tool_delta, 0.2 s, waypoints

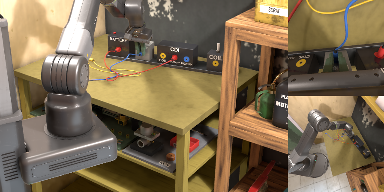R -17 754 2011, 10 95 29, -92 -2 40, 12. Base. Camera 811, 0 43 90, 100 1 0

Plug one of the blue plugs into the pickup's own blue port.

R499500500500499500516 B500500500
